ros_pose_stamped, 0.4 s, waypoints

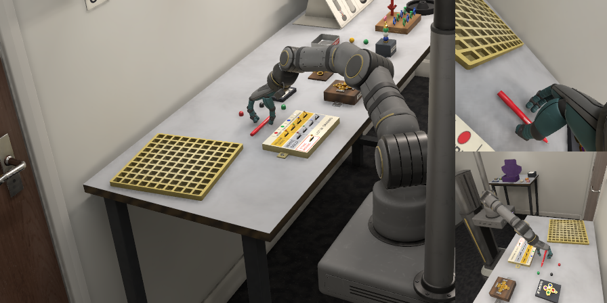R 584 -340 870, 0 0 -100, 100 -1 0, 34, tips 13 16 105, 18 61 105, 3 63 105. Base. Camera -373 1238 1844, 49 -71 -50, -85 -51 -11
pose: {position: {x: 0.5841, y: -0.3400, z: 0.8697}, orientation: {x: 0.709, y: 0.705, z: -0.001, w: 0.002}}
gripper: {position: 0.0336}
thumb: {thumb_x: 0.0126, thumb_y: 0.0155, thumb_z: 0.1045}
index: {index_x: 0.0176, index_y: 0.0607, index_z: 0.1054}
middle: {middle_x: 0.0034, middle_y: 0.0627, middle_z: 0.1052}
base: {forward: 0.0000, left: 0.0000, turn_left: 0.000}

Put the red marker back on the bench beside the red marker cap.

pose: {position: {x: 0.5835, y: -0.3399, z: 0.8627}, orientation: {x: 0.708, y: 0.706, z: -0.002, w: 0.003}}
gripper: {position: 0.0208}
thumb: {thumb_x: 0.0126, thumb_y: 0.0221, thumb_z: 0.1045}
index: {index_x: 0.0176, index_y: 0.0551, index_z: 0.1054}
middle: {middle_x: 0.0034, middle_y: 0.0557, middle_z: 0.1052}
base: {forward: 0.0000, left: -0.0001, turn_left: 0.000}
